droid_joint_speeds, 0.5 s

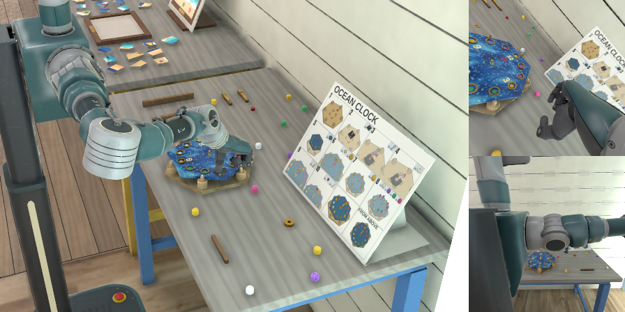R joints 29 96 -47 134 58 -41 37, 399 -280 106, 0 -1 -100, 96 29 0, 18, tips 17 23 107, 17 70 108, 6 43 74, -10 40 66, -22 39 59. Torso joints 734. Base. Camera -107 -1538 1049, 32 77 -55, 93 -38 0

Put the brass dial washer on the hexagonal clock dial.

[0.25, -1.08, -0.06, 0.06, -0.54, -1.09, 0.36, 0.84, 0.000, 0.004, 0.000, 0.000, 0.000, 0.000, 0.000, 0.000, 0.000, 0.000, 0.000, 0.000, 0.000, 0.000, 0.000, -0.001, 0.000, 0.000, 0.000]
